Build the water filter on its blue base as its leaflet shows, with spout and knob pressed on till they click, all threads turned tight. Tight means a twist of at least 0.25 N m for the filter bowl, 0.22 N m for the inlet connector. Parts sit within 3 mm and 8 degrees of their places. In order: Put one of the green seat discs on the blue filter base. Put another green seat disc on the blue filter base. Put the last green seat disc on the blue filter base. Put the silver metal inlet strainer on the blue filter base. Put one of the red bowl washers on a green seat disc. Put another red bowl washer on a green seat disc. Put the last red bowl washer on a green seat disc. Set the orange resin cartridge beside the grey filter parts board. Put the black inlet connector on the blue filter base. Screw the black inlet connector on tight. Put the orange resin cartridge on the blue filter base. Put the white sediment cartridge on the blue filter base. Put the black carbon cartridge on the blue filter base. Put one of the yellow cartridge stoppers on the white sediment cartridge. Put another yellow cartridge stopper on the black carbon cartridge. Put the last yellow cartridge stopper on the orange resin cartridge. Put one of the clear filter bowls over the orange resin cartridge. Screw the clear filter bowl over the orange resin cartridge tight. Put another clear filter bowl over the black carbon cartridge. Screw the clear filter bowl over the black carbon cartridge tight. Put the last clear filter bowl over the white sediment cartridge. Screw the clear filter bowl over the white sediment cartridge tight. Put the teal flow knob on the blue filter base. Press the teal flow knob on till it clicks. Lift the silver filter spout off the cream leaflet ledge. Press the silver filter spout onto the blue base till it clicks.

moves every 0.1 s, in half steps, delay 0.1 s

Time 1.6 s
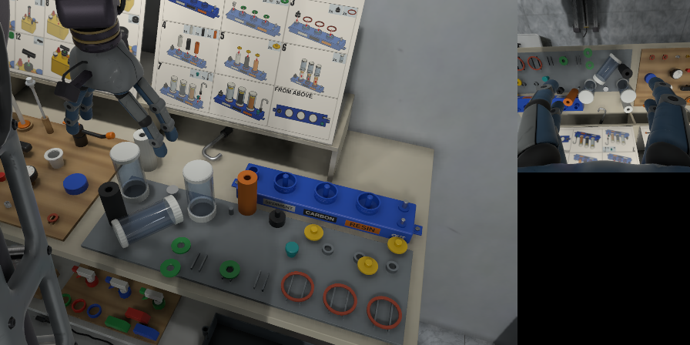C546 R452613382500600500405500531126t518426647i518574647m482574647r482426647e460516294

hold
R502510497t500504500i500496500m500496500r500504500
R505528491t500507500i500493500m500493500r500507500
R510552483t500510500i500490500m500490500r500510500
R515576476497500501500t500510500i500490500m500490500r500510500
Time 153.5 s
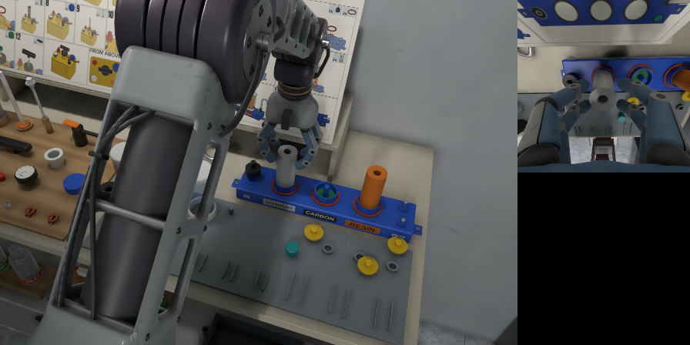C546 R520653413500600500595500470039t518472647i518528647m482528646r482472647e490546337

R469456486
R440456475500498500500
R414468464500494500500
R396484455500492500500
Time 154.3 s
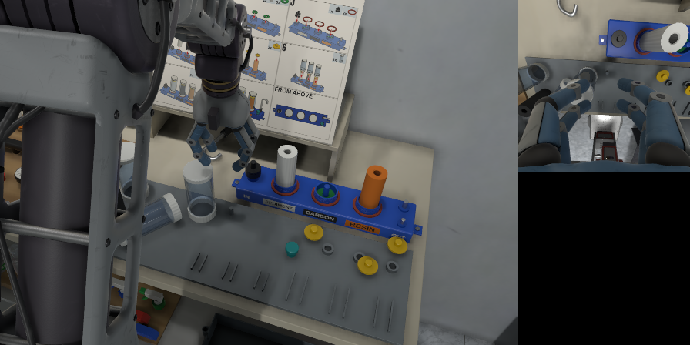C546 R486643400501600500598499479039t518472647i518528647m482528646r482472647e474530323

R384510471499488502500
R381512479499488502500
R382516486499488502500
R381518491502490501500
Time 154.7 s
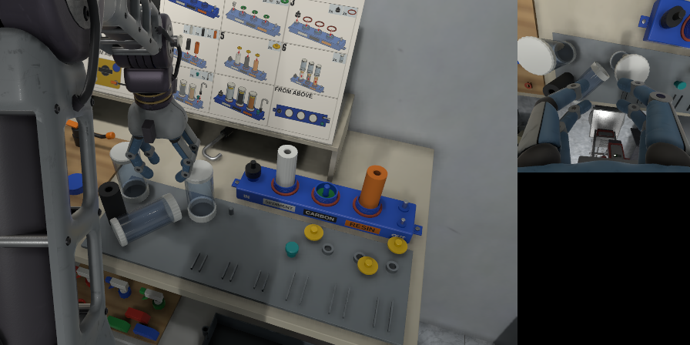C546 R460646395501600500599499488039t518472647i518528647m482528646r482472647e462527319

R387524497502492501500
R401526498499494502500
R433530499
R463530499
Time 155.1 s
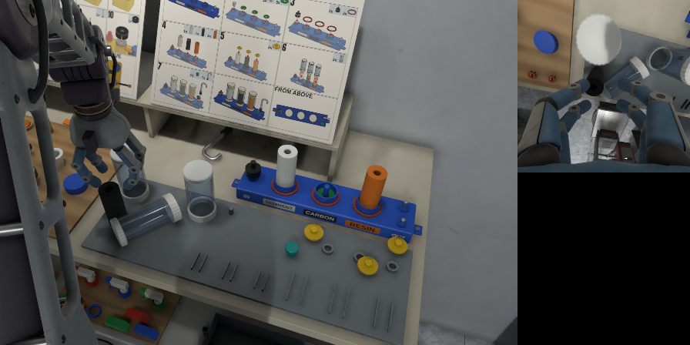C546 R437651395501600501600499493039t518472647i518528647m482528646r482472647e452529321

R486518501
hold
hold
hold
R501516498500498500500
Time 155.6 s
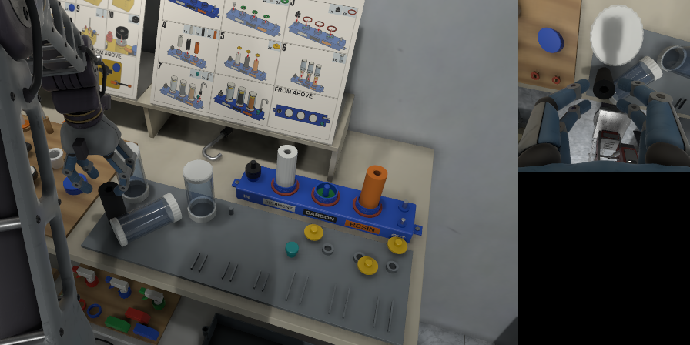C546 R434654395500600501600500493039t518472647i518528647m482528646r482472647e449531323

R501532498
R503538499
R503534499
R500522500
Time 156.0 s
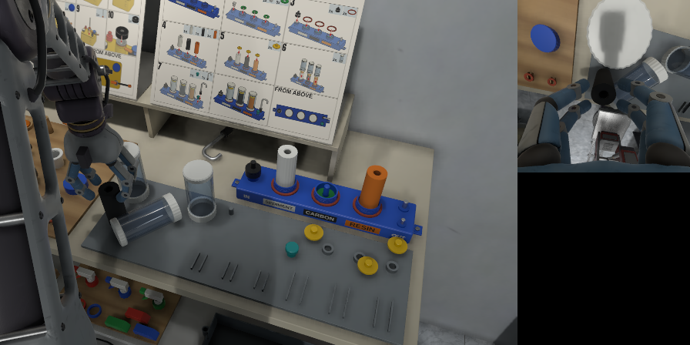C546 R434660394500600501600500494039t518472647i518528647m482528646r482472647e449534327

hold
hold
hold
Rt500502500i500498500m500499500r500502500
Rt500506500i500495500m500495500r500506500
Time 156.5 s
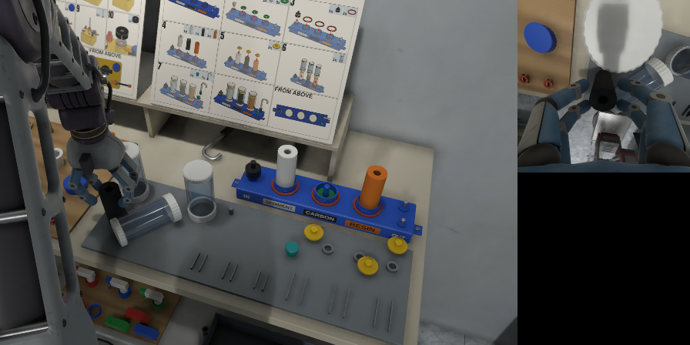C546 R434662394500600501600500494039t518473647i518528647m482528646r482472647e448534328

Ri500495500
Rt500506500i500495500m500495500r500506500
Rt500506500i500495500m500495500r500506500
Rt500506500i500495500m500495500r500506500
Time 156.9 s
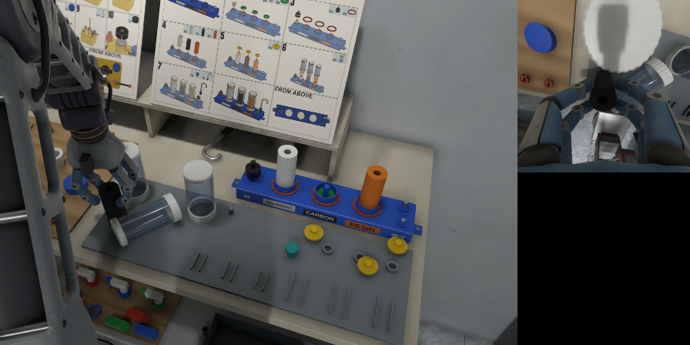C546 R434662394500600501600500494027t518479647i518522647m482523646r482478647e448534328

Rt500506500i500495500m500495500r500506500
Rt500501500i500495500m500495500r500506500
Ri500499500m500501500r500506500
Rt500506498i500494498m500494498r500506498
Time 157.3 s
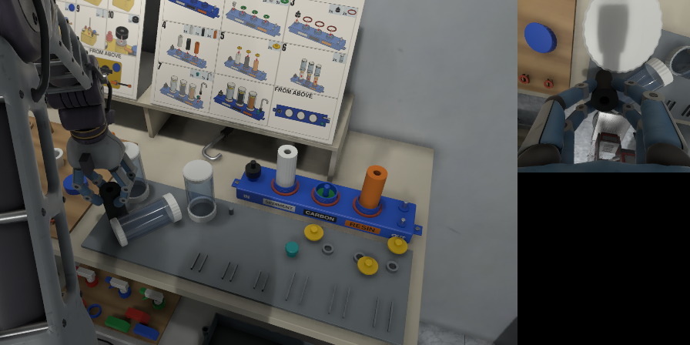C546 R434662394500600501600500494020t518483647i518519647m482519647r482483647e448534328

Rt500513495i500486494m500486494r500514493
Rt500515494i500481492m500480492r500517491
R500496500t500513495r500516493
R500480500
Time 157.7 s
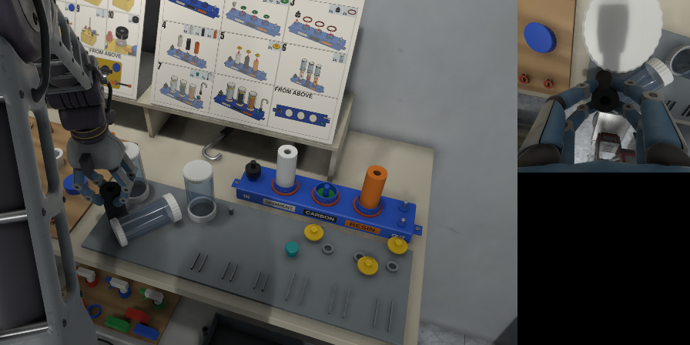C546 R434662394500600501600500494016t519486646i518518646m482518646r482486646e448534328

R502458501m500482494
R508428498500502500500
R520410494500506500500t499513495i500481493m500482493r500517493
R553424483500512500500t499514493i500479491m500479491r500519491
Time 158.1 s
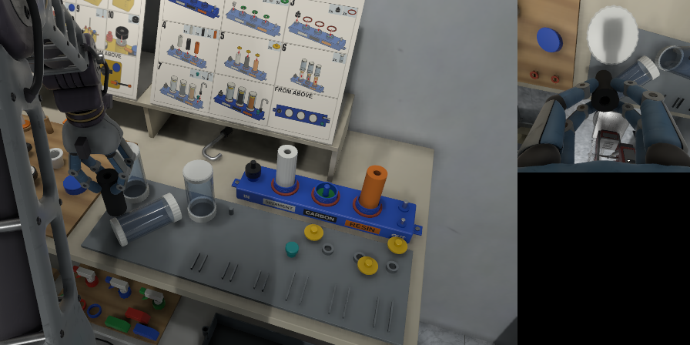C546 R436650394500600501600500493016t519486646i518517646m482518646r482486646e450530323

R584454474500520500500t499516493i500477490m500477490r500522490
R601478468500526500500t499517492i500476489m500476489r500523489
R607492467498530499500
R610500474498534499500
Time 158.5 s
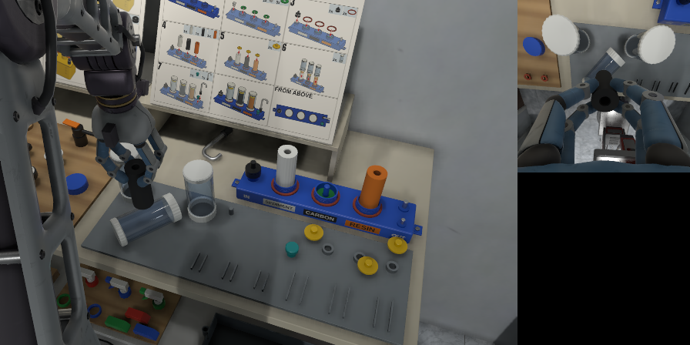C546 R457641387500600501596500474015t519486646i518517646m482518646r482486646e460523311

R609500482500534500500
R607500493500536500500
R607500502498538499500
R608500512499538497500
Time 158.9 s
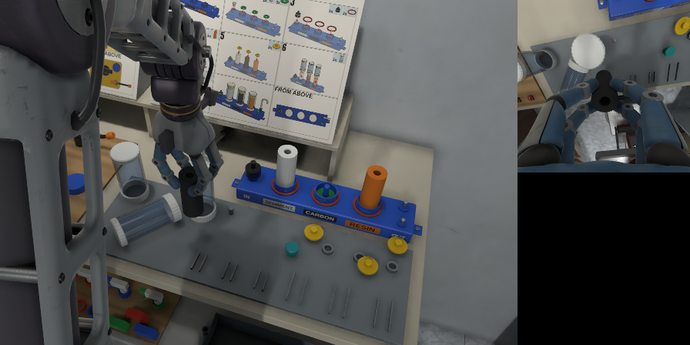C546 R481641384499600501585501448015t519486646i518517646m482518646r482486646e470522309

R607500521499538497500
R603500528498538499500
R601500534500536500500
R600500540501536498500
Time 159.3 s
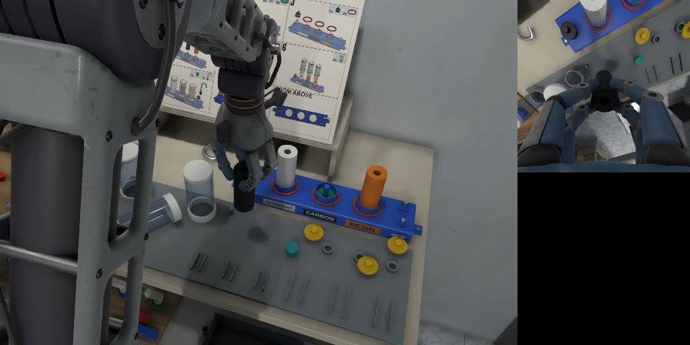C546 R504641390500600500567501426015t519486646i518517646m482518646r482486646e479526315

R599500544501534498500
R599500549501532498500
R601500550501530498500
R597504548500526500500
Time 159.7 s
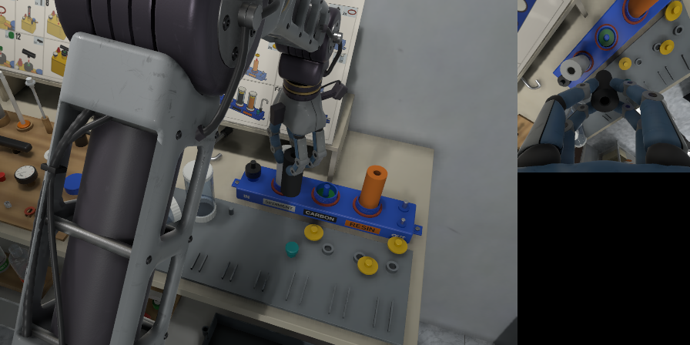C546 R523641398500600501549500413015t519486646i518517646m482518646r482486646e488532322

R589506543500520500500
R562516529501512498500
R533524515
R510518506
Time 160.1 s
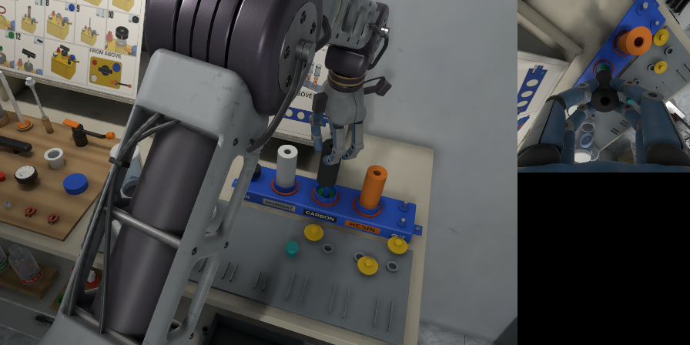C546 R540645406500600500538500407015t519486646i518517646m482518646r482486646e499543330

hold
R500498500
hold
R500500500
R499504502498500499500
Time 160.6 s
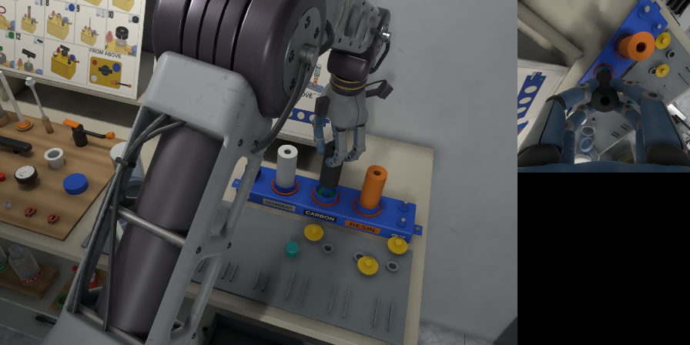C546 R541645406501600501538501407015t519486646i518517646m482518646r482486646e499544331

R498508503496500500500
R498510503496500500500
R499510502
R499508502
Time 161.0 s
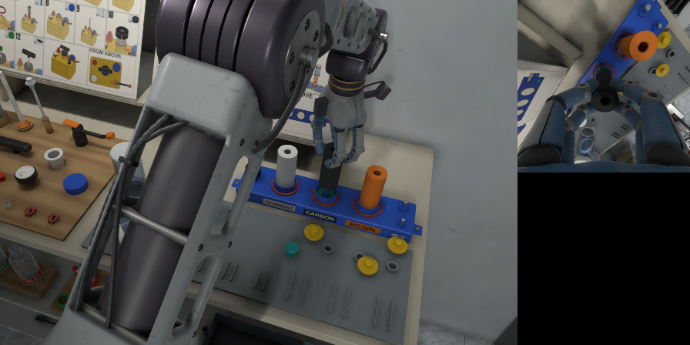C546 R541647407501600498538498407015t519486646i518517646m482518646r482486646e499545332

R500510500
R498512499i501476489m501476489r501522490
R500512500
R500510500
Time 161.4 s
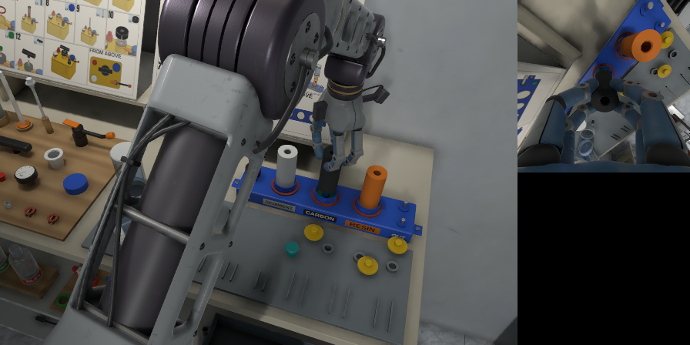C546 R541649407501600498538498407015t519486646i518517646m482517646r482486646e499546333

R500510500
R500512500
R500512500
R500510500
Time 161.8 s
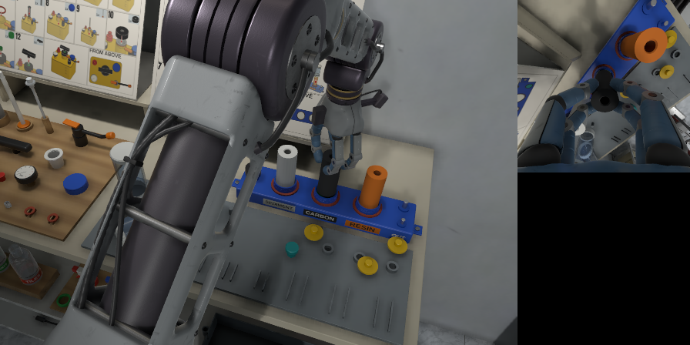C546 R541652407501600498538498407015t519486646i518517646m482517646r482486646e500547334

R500510500
R500510500
R500508500i501476489m501476490r501522490
Rt499516493i501476489m501476490r501522490
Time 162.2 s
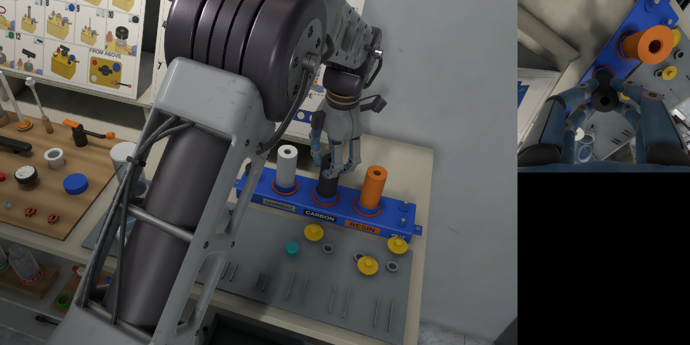C546 R541654407501600498538498407015t519486646i518517646m482517646r482486646e500548335

Ri501476489m501476490r501522490
Ri501476489m501476489r501522490
Ri501476489m501476489r501522490
R500500500t499509496i501486495m501486495r501513495
Rt500501500i500499500m500499500r500501500
Rt500499500i500501500m500501500r500499500
hold
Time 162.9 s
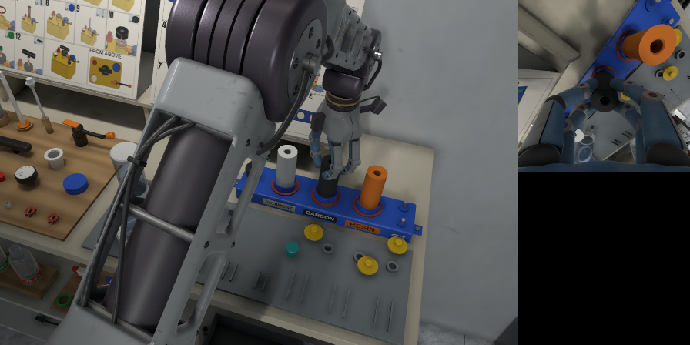C546 R541655407501600498538498407017t519484647i518518647m482519646r482485647e500548335

Rt500500499i500500499r500500499
Rt500499500m500501500r500500499
Rt500496500i500504500m500504500r500496500
Rt499491500i500508500m500508500r500491500
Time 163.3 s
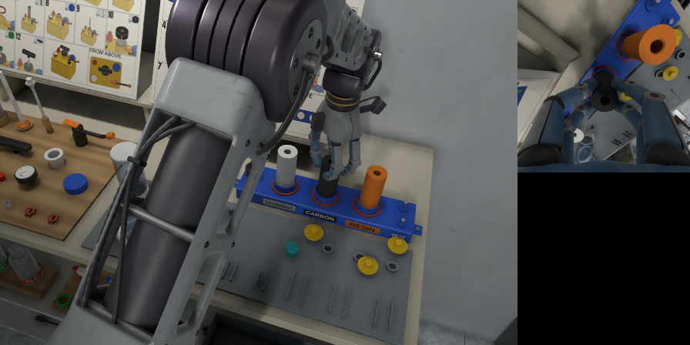C546 R541655407501600498538498407020t519483647i518519646m482520646r482483646e500548335

Ri500509500r500490500
Rt500496500i500504500m500504500r500495500
Rt500499500i500499500m500500501
Rm500498500
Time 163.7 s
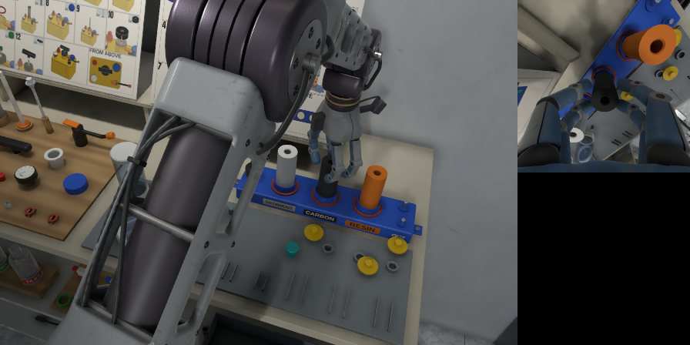C546 R541655407501600498538498407035t519475647i518526646m482527647r482475646e500548335

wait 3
R500498500
hold
hold
R500492500
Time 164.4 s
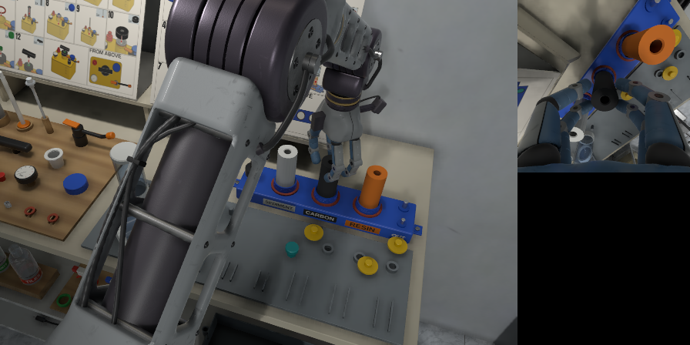C546 R541654407501600498538498407033t518475647i518525646m482525646r482475646e500548335

R500476500
R496458491500498500500
R488448469500492500500
R476456443500484500500
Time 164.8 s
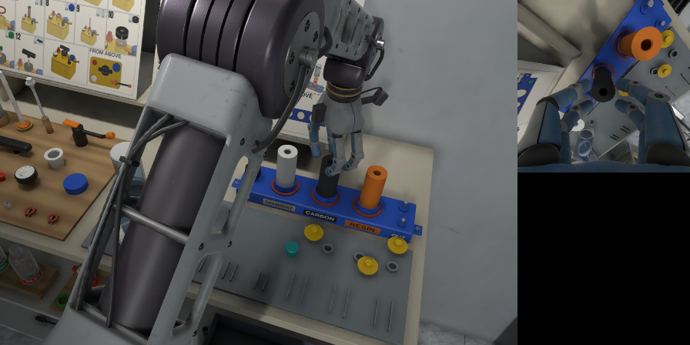C546 R540648405501600499539498408033t518475647i518525646m482525646r482475646e499546333

R466480418502470501500
R464516413501464503500
R469558425499468502500
R477590446500476500500
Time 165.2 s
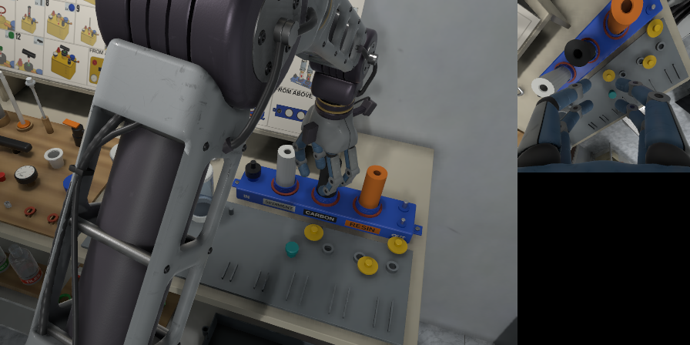C546 R533647389501600500558499419033t518475647i518525646m482525646r482475646e494534321

R488604467500486500500
R493598484500494500500
R497574493
R499544497502498501500
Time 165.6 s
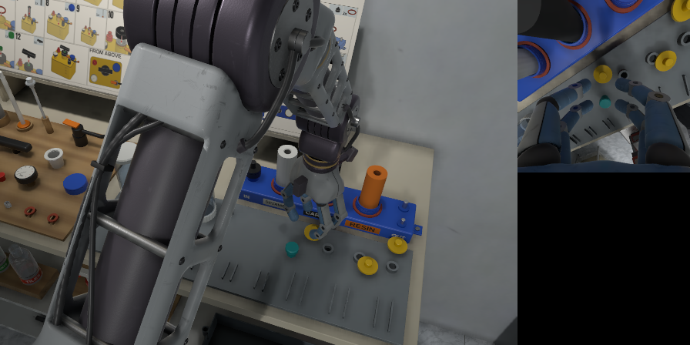C546 R530670382501600500566499425033t518475647i518525646m482525646r482475646e497539326

R502520501
R500504500500500500500
hold
hold
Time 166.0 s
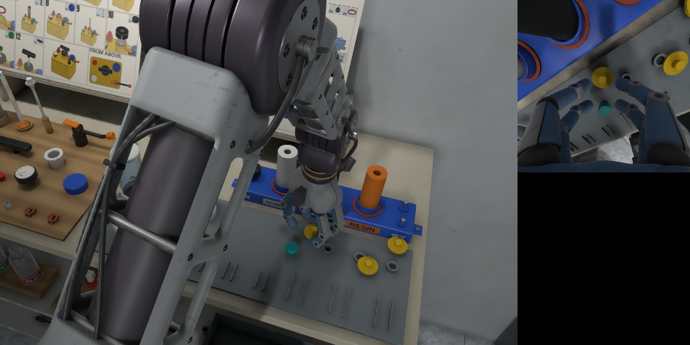C546 R530672382500600500566500425033t518475647i518525646m482525646r482475646e498540327

R499510502t500503500i500498500m500497500r500502500
R499522502t500505500i500496500m500495500r500504500
R500526500t500504500
R500522500t500504499i500494499m500494499r500506499
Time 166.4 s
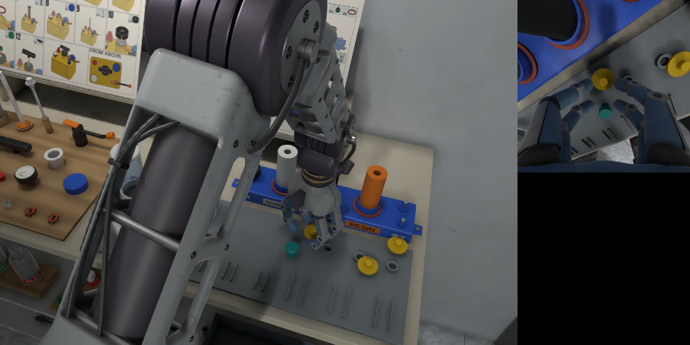C546 R530676382500600500566500425026t518479647i518522646m482521646r482478646e499542329

R500514500t500501500i500500501m500499500r500500501
Ri500500501r500500501
Rt500499501i500501501
hold
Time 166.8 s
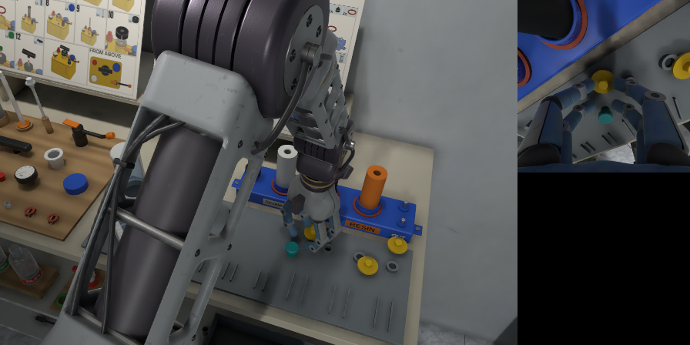C546 R530677382500600500566500425024t518480646i518521647m482520646r482479647e499543329

Rt500501501i500498500m500499501r500502500
R500502500t500505500i500494500m500496500r500506500
Rt500506500m500495500
Rt500506500i500494500m500494500r500506500
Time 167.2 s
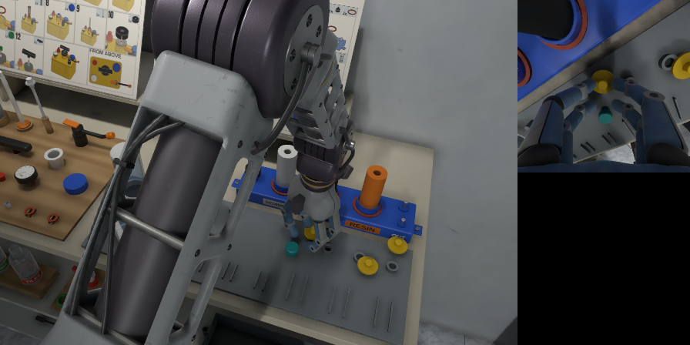C546 R530677382500600500566500425020t518482647i518519647m482518647r482482647e499543329

Rt500501499i500498499m500495500r500506499
Rm500495500r500506500
R500504500500500500500m500495500r500506500
Rm500495500r500505500
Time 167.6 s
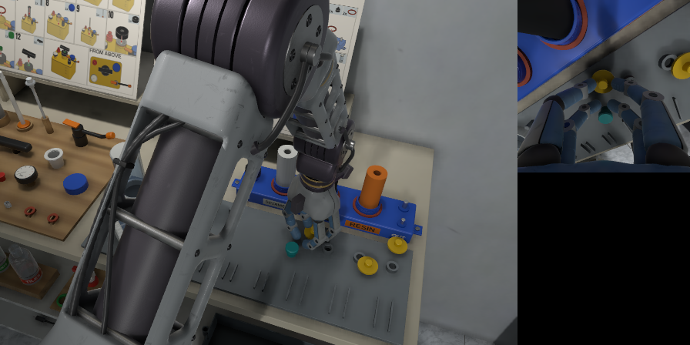C546 R530677382501600500566500425020t518482647i518519647m482511647r482490647e499543329

Rt500501500i500499500m500495500r500506500
Rm500494500
Rt500504499i500493498m500495498r500505498
Rt500511496i500483494m500486492r500514492
Rt500518492i500474488m500478486r500523486
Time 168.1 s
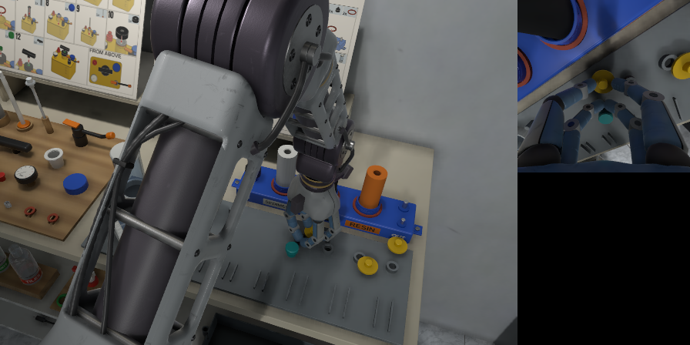C546 R530677382501600501566500425020t518482647i518519647m482507647r482494647e499543329

Rt500519491i500472487m500477486r500524485
R500498500r500523486
R500482500
R498460503500498500500
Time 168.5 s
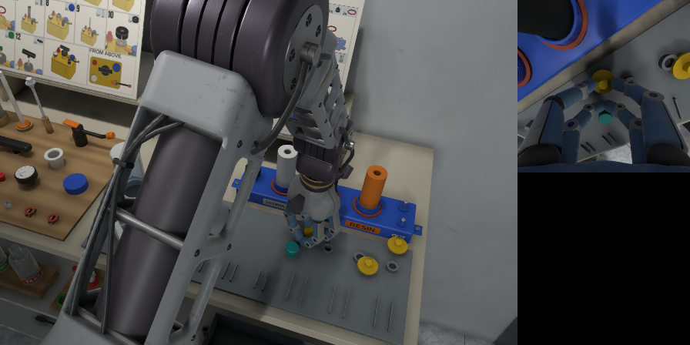C546 R530677382501600500566500425020t519483647i518519647m482506645r482495646e499542329

R493432515500492500500
R487412529500484500500
R482406545500474500500
R477412554500466500500
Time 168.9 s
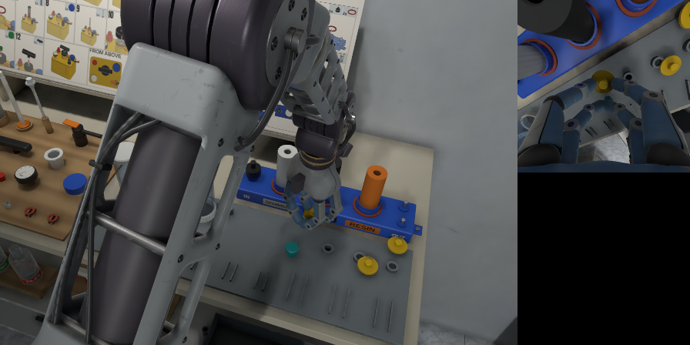C546 R528661387501600501572500431020t519483647i518519647m482506645r482495646e493536324

R472420560500460500500
R472428565500456500500
R470442568500458500500
R471460567500464500500
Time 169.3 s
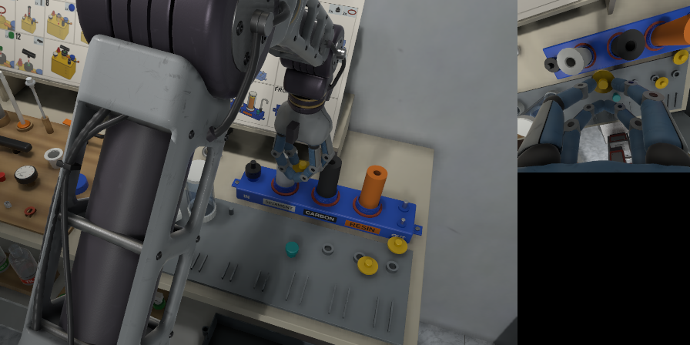C546 R522644401501600501590499456020t519483647i518519647m482506645r482495646e488535325

R479498546499478502500
R492526521
R499524506500498500500
R499508502
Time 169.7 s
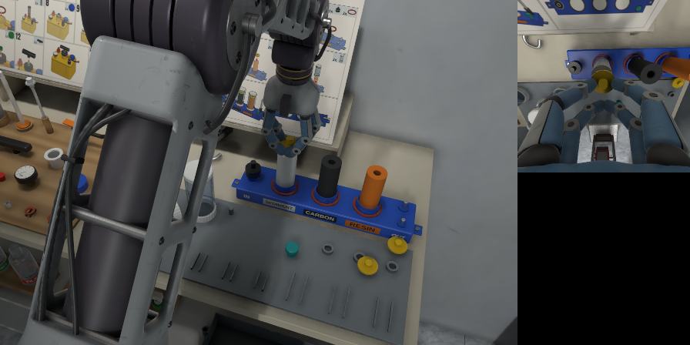C546 R519644409500600500595500469020t519483647i518519647m482506645r482495646e488539330

hold
hold
hold
R499502502501500498500
R497504501502500497500
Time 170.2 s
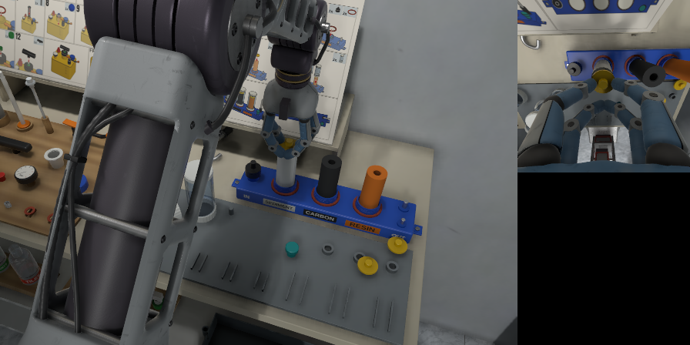C546 R518645409501600501595499470020t519483647i518519647m482506645r482495646e488539330

R497506501
R500508500
R500510500
R500510500
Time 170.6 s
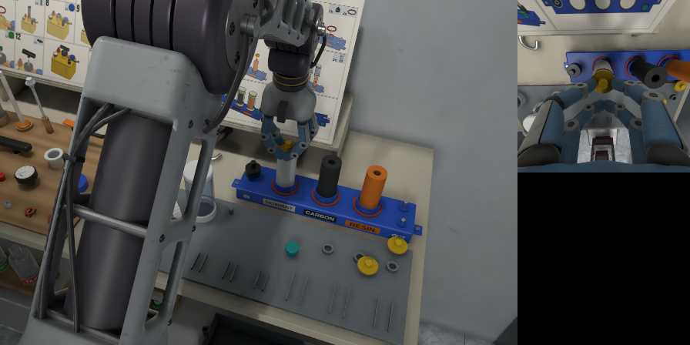C546 R518646409502600501595498470020t519483647i518519647m482506645r482495646e487539331

R500512500
hold
R500504500
hold
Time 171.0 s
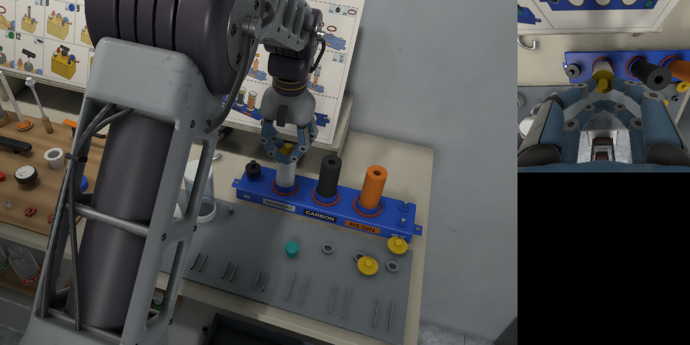C546 R518648409502600501595498470020t519483647i518519647m482506645r482495646e488540331

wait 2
Rt500516493i500475489m500482490r500518489
Rt500508497i500486495m500495496r500504496
Rt500499499i500498498m500510500r500489500
Rt499497500i500502499m500515501r500485501
Rt499497500
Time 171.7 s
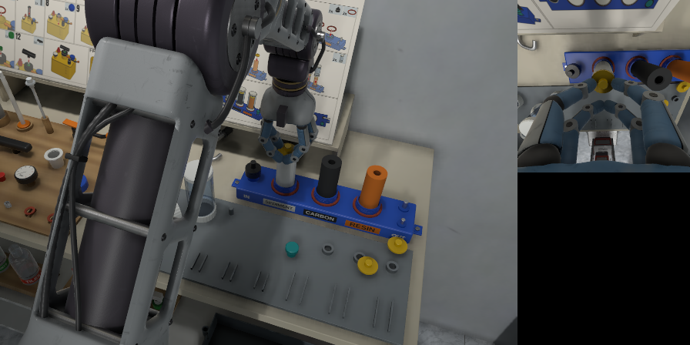C546 R518648409502600501595498470021t519482646i518518646m482509645r482491645e488540331

hold
Rm500503501
hold
R500498500
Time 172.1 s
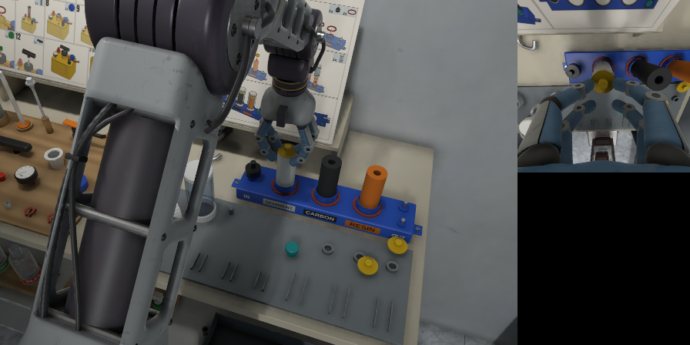C546 R518648409502600501595498470025t518479647i518521646m482521647r482480646e488540331

hold
R504488498
R506472494
R522470476500494500500
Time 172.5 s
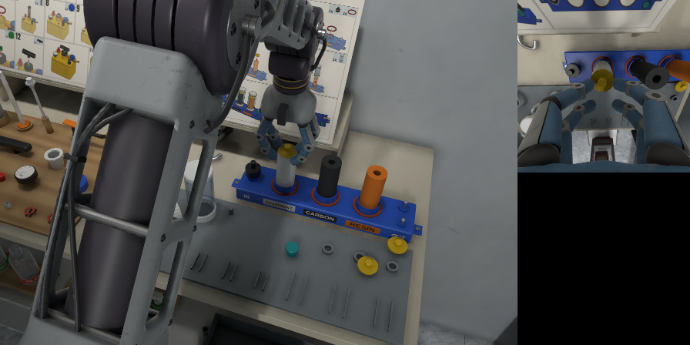C546 R519645409502600501595498470025t518479647i518521646m482521647r482480646e487538330

R545486450498482499500
R560508433498474499500
R562526433497468501500
R561534432497464501500
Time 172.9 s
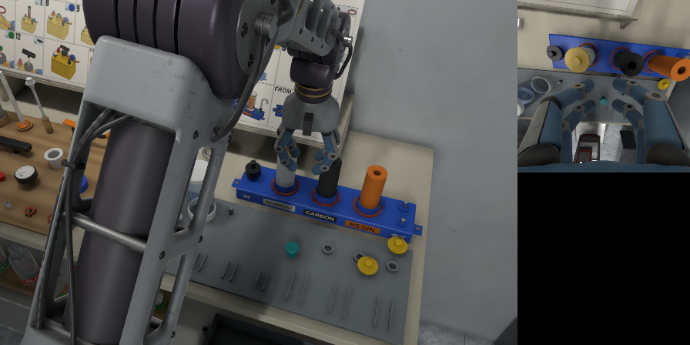C546 R530646396502600501599498487025t518479647i518521646m482521647r482480646e492535323

R559540435499462502500
R556540436500460500500
R556544436498460499500
R556544436498462499500
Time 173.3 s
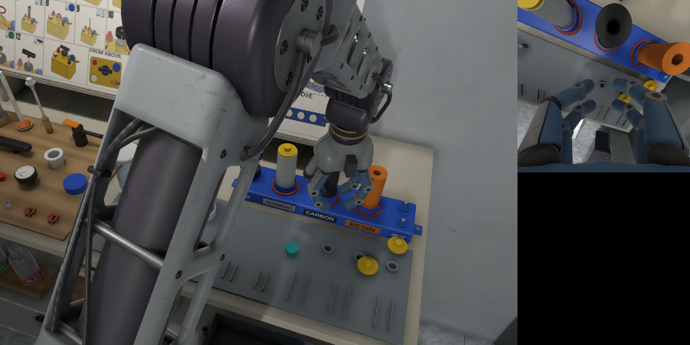C546 R541654383502600501599498514025t518479647i518521646m482521647r482480646e497535320

R559548435499464502500
R559548435499468502500
R557552437500474500500
R545548450500482500500
